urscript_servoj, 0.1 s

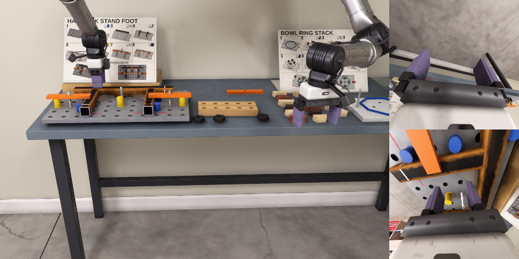R joints -14 83 -111 97 -68 -38 76, -176 -556 124, 0 0 -100, -99 16 0, 48. L joints 35 17 -61 94 38 -97 59, 446 49 179, 0 0 -100, 0 -100 0, 94. Torso joints 613. Base. Camera 1278 -462 593, -88 18 -44, 20 98 0
servoj([-0.2416, 1.4472, -1.9425, 1.6983, -1.1946, -0.6639, 1.3232]) # right
rq_move(125) # right
servoj([0.6079, 0.3004, -1.0621, 1.6350, 0.6706, -1.6876, 1.0302]) # left
rq_move(0) # left
set_torso([0.613])
set_base([0.000, 0.000, 0.0000])

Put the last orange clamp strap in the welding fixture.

servoj([-0.2678, 1.3963, -1.9412, 1.8128, -1.0336, -0.7594, 1.1192]) # right
set_base([0.000, 0.000, -0.0002])
